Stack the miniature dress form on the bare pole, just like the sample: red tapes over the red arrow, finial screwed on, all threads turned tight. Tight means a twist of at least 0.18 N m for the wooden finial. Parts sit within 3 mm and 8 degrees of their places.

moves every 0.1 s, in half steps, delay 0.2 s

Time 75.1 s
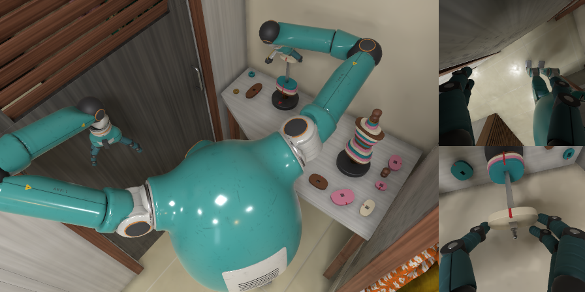C555 R547712496540579546433491574072t500454645i512549647m488538646e589663432 L392707387490599503596508526126t500575645i512426647m488426647e368626320

R499600501t500509500i500486500m500498500
R500594500t500508500i500488500m500501500e492530512
R500580500t500506500i500490500m500503500
R500554500t500505500m500504500
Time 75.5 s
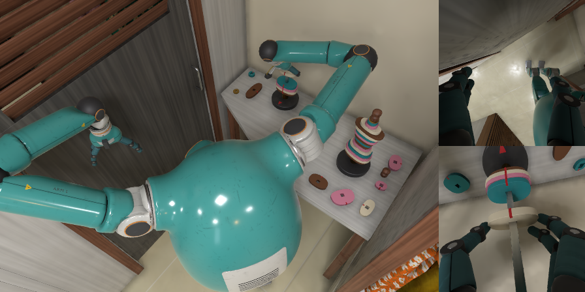C555 R547733496540579546433491574070t500455646i512549647m488535646e588670434 L392707387490599503596509526126t500575645i512426647m488426647e368626320

R500536500t500504500i500491500
R500522500t500507500i500488500m500501500
R500514500t500510499i500486499m500497499
R500506500t500513498i500484499m500495499
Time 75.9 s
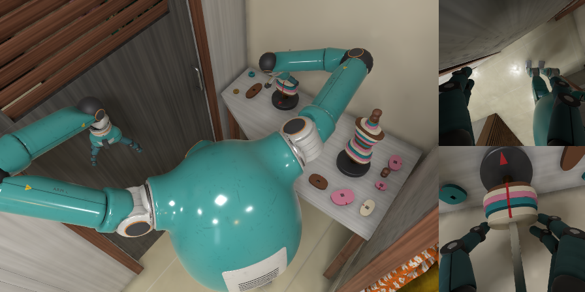C555 R547742496540579546433491573073t500454646i512549647m488539646e587674435 L392707387490599503596508526126t500575645i512426647m488426647e368626320

Rt500513499
R500504500t500511499i500486499m500498500
Rt500508500i500488500m500501501
Rt500506500i500489500m500503501
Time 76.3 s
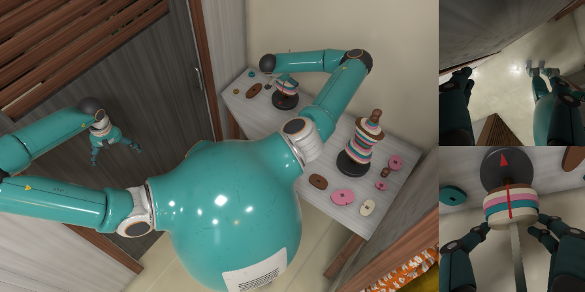C555 R547742496540579546433491573070t500455645i512549646m488535646e587674435 L392707387490599503596508526126t500575645i512426647m488426647e368626320

Rt500505500i500490500m500504501
Rt500503500i500493500
Rt500501500i500498500m500499500
R500500500t500499500i500501500
Rt500499500i500502500m500500499
R499496499500502500500t500497500i500503500m500502499
R495486491500506503500t500496500i500504500m500504500
R488474484500510506500t500490500i500511500m500519500
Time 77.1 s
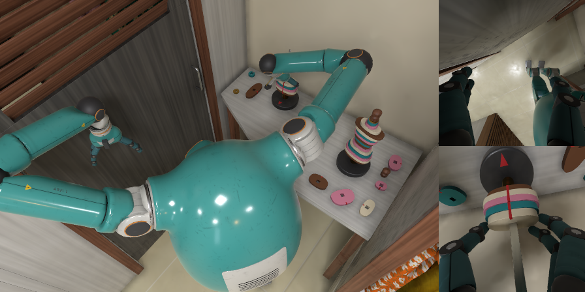C555 R547742496540579546433491574074t500453645i512551646m488536646e587674435 L392707387490599503596509526126t500575645i512426647m488426647e368626320

R484470466500514508500i500508500m500518501
R483474448498520510500t500507500i500494500m500497500
R491488430496526514500t500512500i500488500m500491500
R506504420496532517500t500515500i500488500m500489500
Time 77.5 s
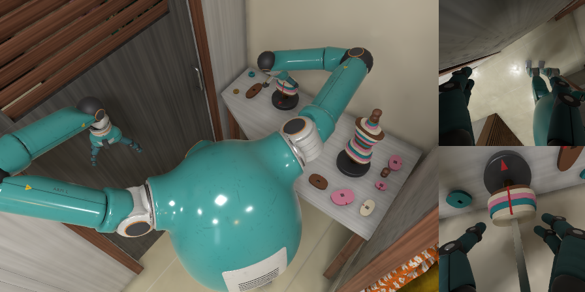C555 R545737490540581542440488579095t500444645i512560646m488552647e588672435 L392707387490599503596508526126t500575645i512426647m488426647e368626320

R536512417496540520500i500488500m500495500
R566514420495546521500t500496500i500499500m500499500
R582510430492550524500t500503500i500494500m500492499
R587508436492552524500t500497500i500495500m500498500
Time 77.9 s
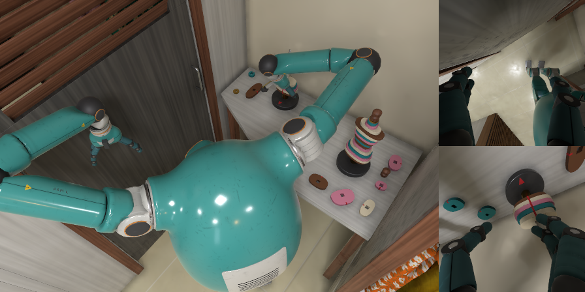C555 R549738474538587530464484592067t500459646i512545646m488541647e596668426 L392707387490599503596508526126t500575645i512426647m488426647e368626320

R590508441492554524500t500504500i500495500
R591510443492556524500t500505500i500497500m500498500
R591512446492558521500t500514498i500492499m500491499
R592516447490560519500t500502500i500497500m500499500
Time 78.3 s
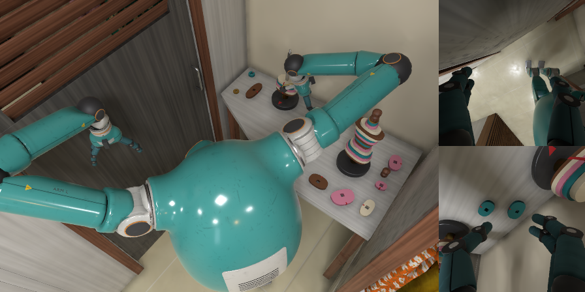C555 R568741460530595511504487599064t500458646i512540646m488538647e607658407 L392707387490599503596508526126t500575645i512426647m488426647e368626320

R594518449492560518500t500497500i500500501m500503500
R595520450492560515500t500494501i500503501
R593522452494560514500i500502500m500504500e504480453
R593526452494560511500e505488463
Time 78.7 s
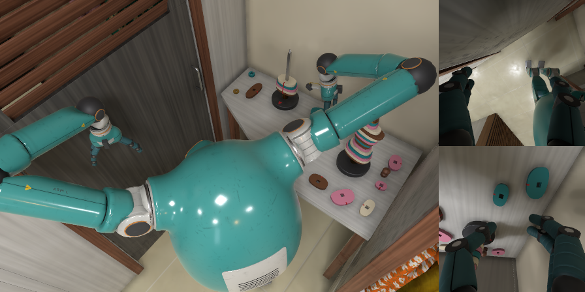C555 R588744448517598495548497588058t500462645i512538647m488536646e609650392 L392707387490599503596508526126t500575645i512426647m488426647e368626320

R594528449494558508500
R591528443494558505500
R587526438496556501500
R586524434497554500500
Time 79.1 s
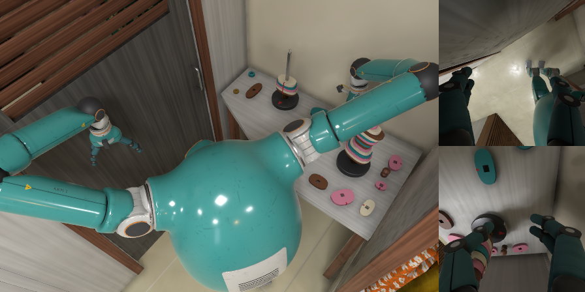C555 R608750437504599485581506559061t500460646i512539647m488538646e610647386 L392707387490599503596508526126t500575645i512426647m488426647e369626320

R582524427499552499500
R578524422500548494500
R574526421499546493500
R568530423500540492500e503506489
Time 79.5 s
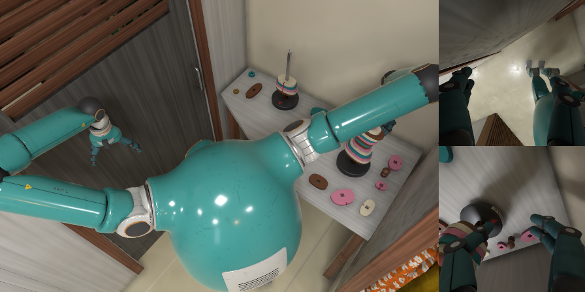C555 R626756422497598483597507522061t500460646i512539647m488538646e609645382 L392707387490599503596508526126t500575645i512426647m488426647e369626320

R555534435500532492500
R539534454500524494500
R523524474500514497500
R509516489500506497500
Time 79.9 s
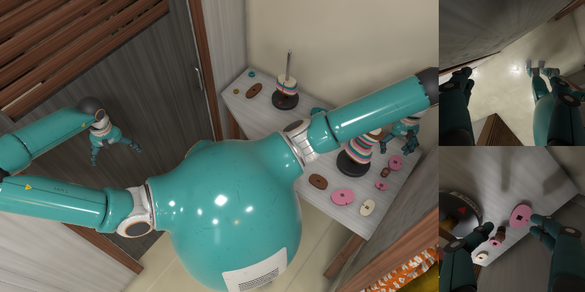C555 R639762408498599483600501495061t500460646i512539647m488539646e610647382 L392707387490599503596508526126t500575645i512426647m488426647e368626320

R501508499
R500504500
hold
hold
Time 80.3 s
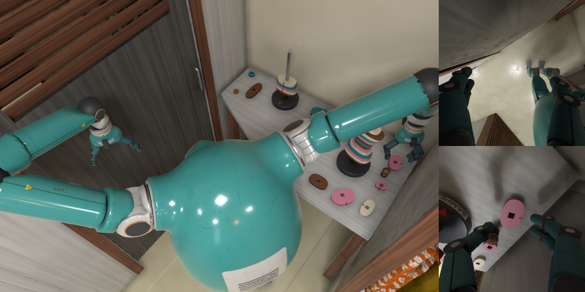C555 R642765406498599484599500490061t500460646i512539647m488539646e610648383 L392707387490599503596508526126t500575645i512426647m488426647e368626320

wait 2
R499512501
R499524501
R499530501
R500528500501500499500t500504500i500496500m500496500
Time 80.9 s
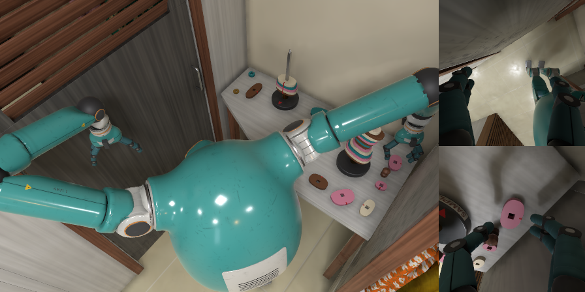C555 R641767406498599484600500490061t500460646i512539647m488539646e611650385 L392707387490599503596508526126t500575645i512426647m488426647e368626320

R500522503t500512500i500488500m500488500
R500514500t500512500i500488500m500488500
R500510500t500511500i500489500m500489500
Rt500507498i500495499m500496499
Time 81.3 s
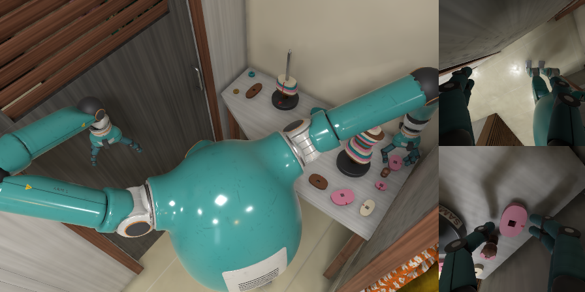C555 R641773406499599484600500490049t500467646i512533647m488533647e611652388 L392707387490599503596509526126t500575645i512426647m488426647e368626320

Rt500515495i500490497m500491497
Rt500523491i500483495m500485495
Ri500482495m500484495
R499500501t500524491i500479494m500481494
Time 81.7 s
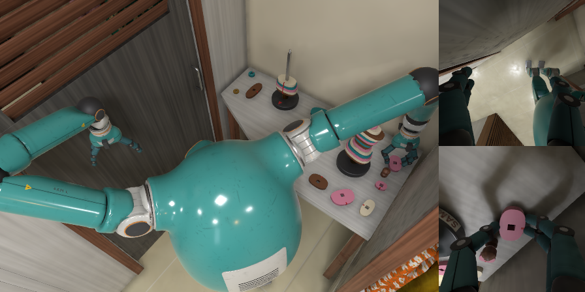C555 R641773406499599484599500490039t500472645i512529646m488527646e611653388 L392707387490599503596508526126t500575645i512426647m488426647e368626320

R497488503m500481495
R495472507
R486460518499496501500
R473458532498492504500
